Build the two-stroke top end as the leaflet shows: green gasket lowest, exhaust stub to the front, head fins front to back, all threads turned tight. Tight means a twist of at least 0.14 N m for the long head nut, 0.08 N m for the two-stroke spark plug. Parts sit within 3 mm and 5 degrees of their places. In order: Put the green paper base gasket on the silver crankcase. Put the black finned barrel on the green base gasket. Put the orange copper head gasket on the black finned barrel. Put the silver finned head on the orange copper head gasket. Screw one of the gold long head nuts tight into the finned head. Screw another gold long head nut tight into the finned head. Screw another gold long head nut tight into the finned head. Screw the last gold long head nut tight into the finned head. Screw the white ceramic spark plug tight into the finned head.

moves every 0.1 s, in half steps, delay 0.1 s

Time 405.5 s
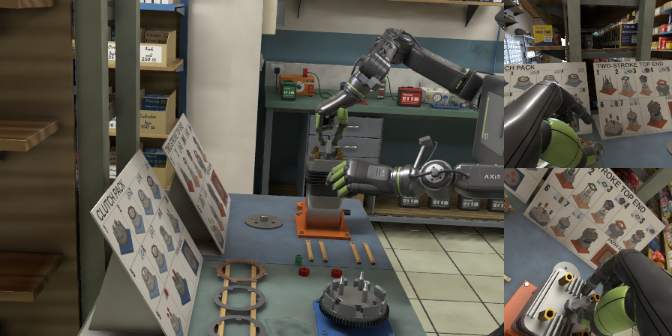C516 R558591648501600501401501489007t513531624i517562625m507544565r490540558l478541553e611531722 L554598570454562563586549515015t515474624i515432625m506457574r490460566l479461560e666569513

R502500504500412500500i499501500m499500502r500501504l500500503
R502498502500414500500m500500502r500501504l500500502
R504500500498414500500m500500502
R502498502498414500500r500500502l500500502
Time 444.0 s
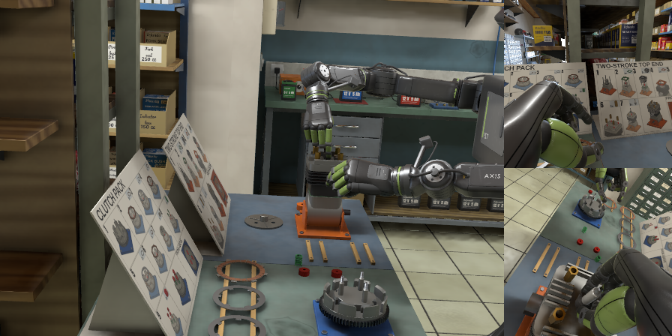C516 R559599648519598497486500401006t512532624i516562625m507544565r491541557l479541553e605558724 L555597570454562563586549515015t515474624i515432625m506457574r490460566l479461560e666569513

R500496504498536502500
R500496504498532502500
R500496504500522500500t509530487m500501499r500502499e506484512
hold
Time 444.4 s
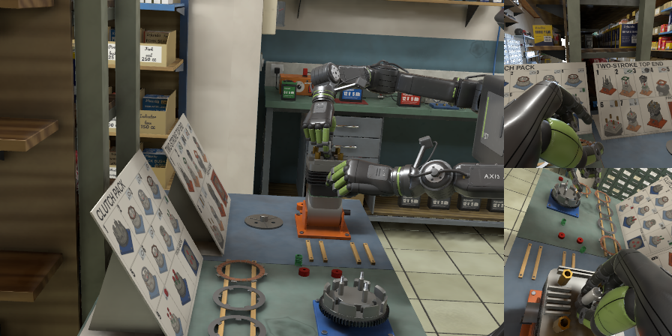C516 R559599648517598493462500407006t512532624i517562625m507544563r490542557l478542551e607557731 L555598570454562563586549515015t515474624i515432625m506457574r490460566l479461560e666569513

Rt511530487
hold
Rt509523492i502478491
Rt503508498i500492498
Rt500499500i501501500
Rt501497500i501503500
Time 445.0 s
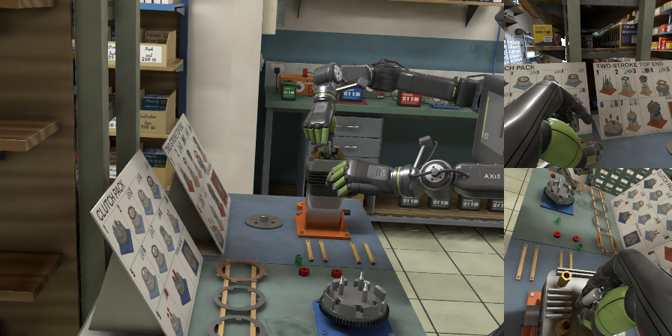C516 R559599648518598492459500409008t510531624i515562625m507545562r490543556l478542551e608555731 L555598570454562563586549515015t515474624i515432625m506457574r490460566l479461560e666569513

Rt501496500i501505500
Rt503494500i500507500m500499505r500498504l500498504
Ri499505499m500498507r500499503l500499503
Rt503498501i499502500m499499508r500498506l501498505
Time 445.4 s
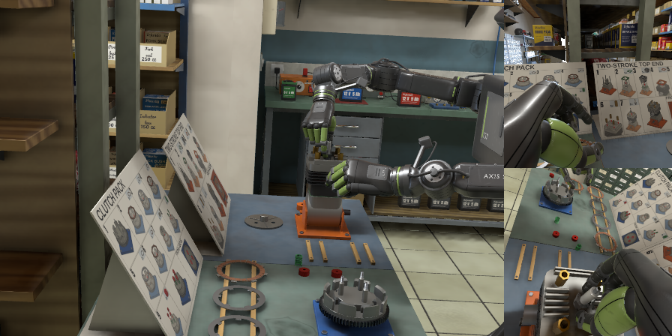C516 R558599648518598492458500409015t512526624i517568626m507545564r490542557l478541552e608555732 L554598570454563563586549515015t515474624i515432625m506457574r490460566l479461560e666569513

Ri499499500m499500506r500499504l500500503
Rm500500504r500500504l500500503
Rr500500502l500500502
Rm500500502r500500502
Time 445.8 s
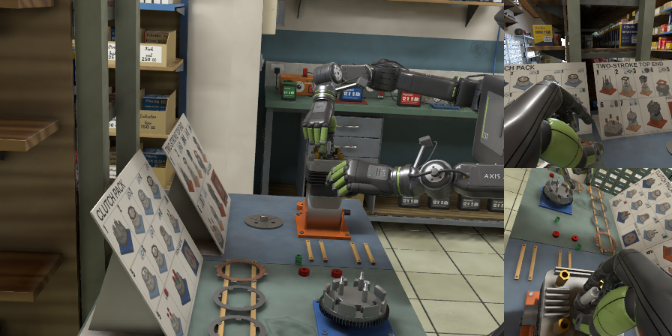C516 R558599648517598492458500409017t514524625i515569625m506543573r490541563l478540557e608555732 L554598570454562563586549515015t515474624i515432625m506457574r490460566l479461560e666569513

Rr500500502l501500501
Rr500500502l501500501
Rr500499501
Rl500499501
hold
R502498502
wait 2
R502480500500492500500
R502462500500484500500
